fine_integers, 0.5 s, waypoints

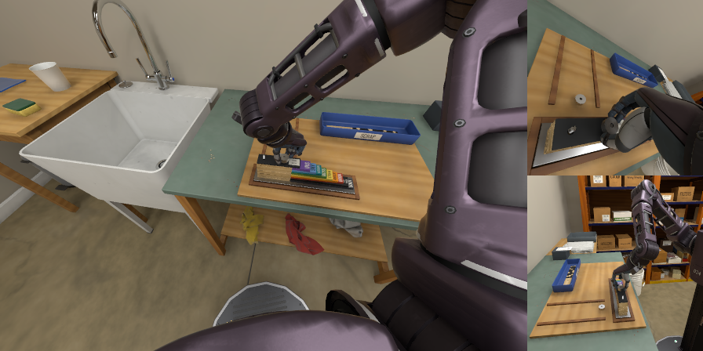R 448 -130 959, 0 0 -100, 53 -85 0, 26, tips 13 19 104, 20 58 105, 5 58 105, -9 35 47, -18 35 43. Base. Camera 126 -14 1305, 61 -11 -79, -18 -98 0
44775,-12996,95921,-30189,-8665,43,2581,1342,1928,10436,2001,5774,10549,503,5763,10462,-880,3529,4696,-1839,3504,4264,0,0,0

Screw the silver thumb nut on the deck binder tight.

44630,-12981,95936,-21033,-23273,108,2843,1237,1897,10437,2001,6074,10549,503,5963,10462,-879,3421,5352,-1856,3417,4780,-3,9,1
